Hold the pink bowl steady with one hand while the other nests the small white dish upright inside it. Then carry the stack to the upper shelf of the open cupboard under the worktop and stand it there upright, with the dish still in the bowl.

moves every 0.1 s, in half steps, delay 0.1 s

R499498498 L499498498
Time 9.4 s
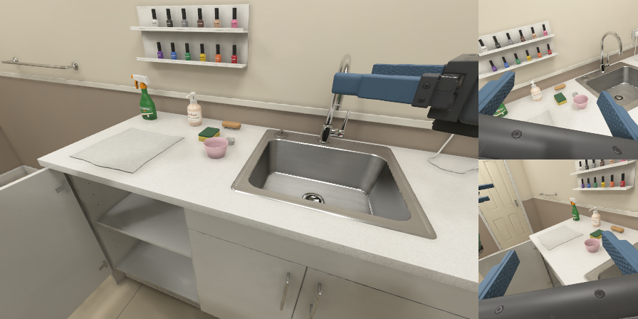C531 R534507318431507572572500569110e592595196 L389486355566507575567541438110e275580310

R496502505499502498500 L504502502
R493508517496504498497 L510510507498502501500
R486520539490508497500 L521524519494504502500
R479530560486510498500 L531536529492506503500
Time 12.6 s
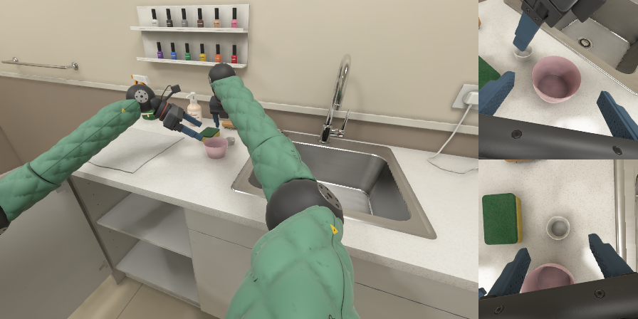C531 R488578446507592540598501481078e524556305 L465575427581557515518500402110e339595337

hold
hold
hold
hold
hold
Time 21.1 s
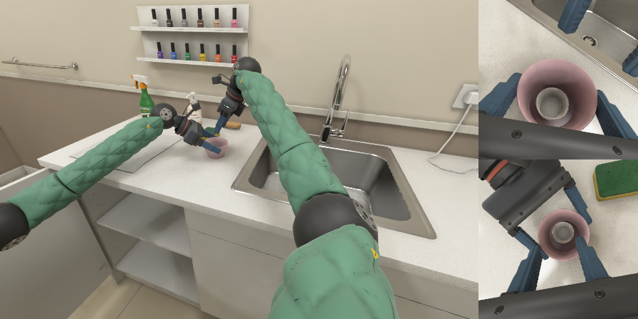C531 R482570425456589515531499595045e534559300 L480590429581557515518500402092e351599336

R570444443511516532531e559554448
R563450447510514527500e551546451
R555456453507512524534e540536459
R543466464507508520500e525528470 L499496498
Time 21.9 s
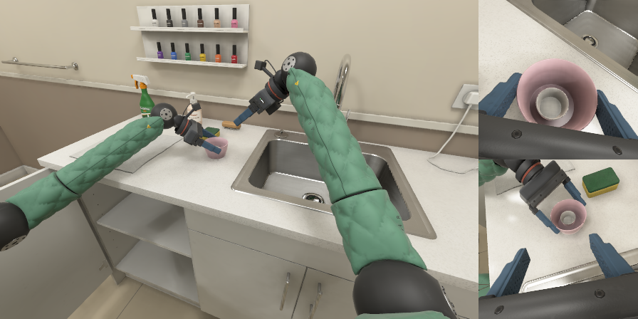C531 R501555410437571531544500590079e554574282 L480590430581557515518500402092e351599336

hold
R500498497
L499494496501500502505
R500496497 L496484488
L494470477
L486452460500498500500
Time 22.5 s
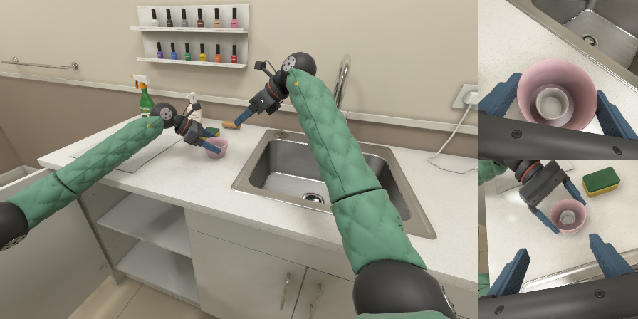C531 R501556410437571531544500590079e554574282 L479589429580558515518500402093e351599336

L481440442e482504496
L473442418500498500500e468514486
L469458402500496500500e458522479
L465476392
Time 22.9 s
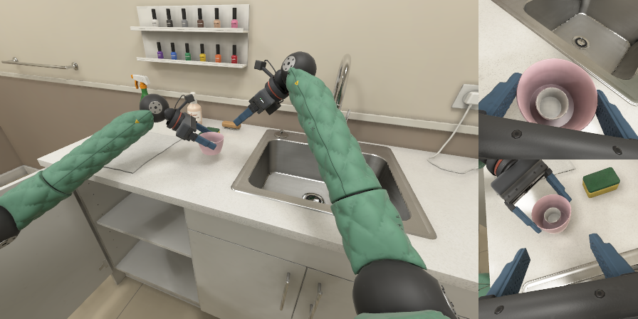C531 R501555410437571531544500590079e554574282 L476579418580558516520501402093e344600334

L464494388500496500500
L463502386
L463502386499498498500
L464502388499498498500e451532456
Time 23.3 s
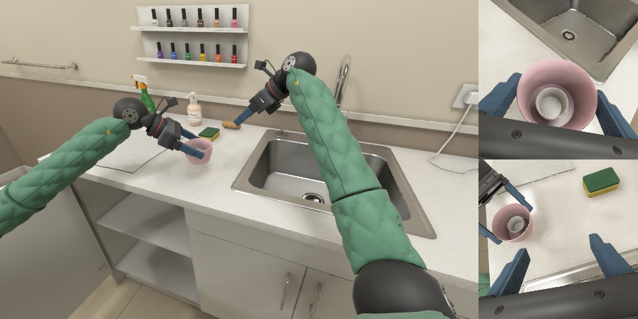C531 R501555410437571531544500590079e554574282 L468577396579558519523501403093e330605327

L465502385500496500500e453530455
L464502388500496500500e454526457
L464502388498496501500e453522458
L461512388498496501500e451524452
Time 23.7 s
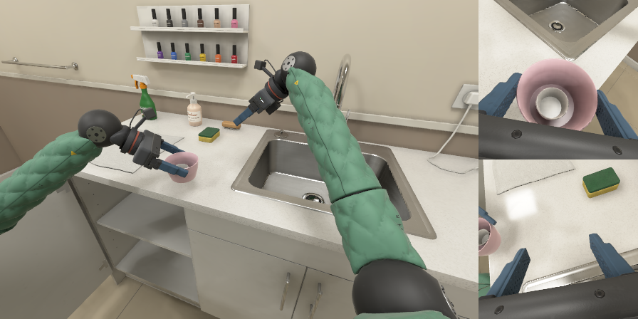C531 R501555410437571531544500590079e554574282 L460577373579557522526501403093e318611318

L460522396500496500500
L458548410500496500500
L456570428500494500500
L459592456500492500500
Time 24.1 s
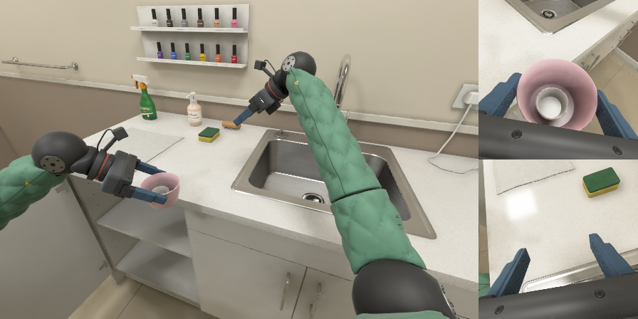C531 R501555410437571531544500590079e554574282 L451583352578557524529501404093e306615306

L463602482500492500500
L467610499498494501500
L469612508500494500500
L470612509501492502500
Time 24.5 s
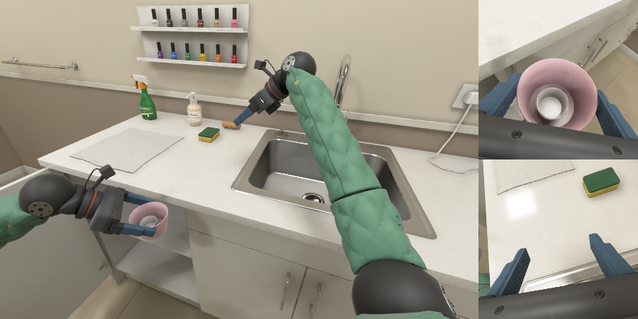C531 R501555410437571531544500590079e554574282 L443603347577557528534500406093e293620289

L470612509501492502500
L468610511500492500500
L468608511500494500500
L469610512500492500500
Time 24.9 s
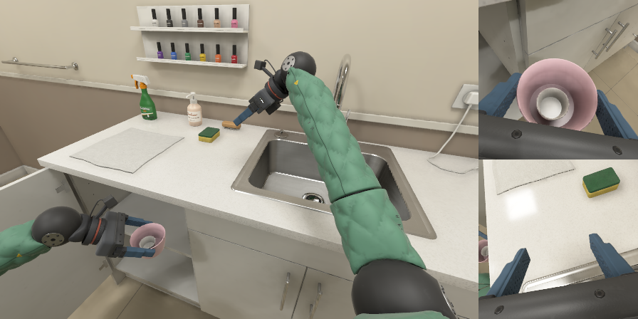C531 R501555410437571531544500590079e554574282 L437627350575558532539500408093e286624276

L468610518500490500500
L471608525e498510477
L473604531e498500497
L475592537e503498510
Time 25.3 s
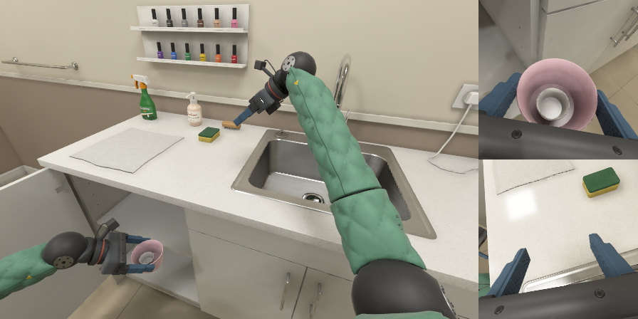C531 R501555410437571531544500590079e554574282 L430650354574557536543500410093e284626266

L478580538e507500517
L484558533e510500520
L491536521e511500519
L495516511e509500513
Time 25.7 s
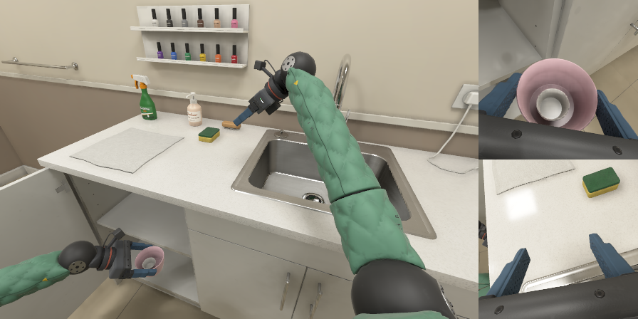C531 R501556410437571531544500590079e554574282 L426667362574557536543500410093e283625268

Le509502509
hold
hold
L500498514501498502500
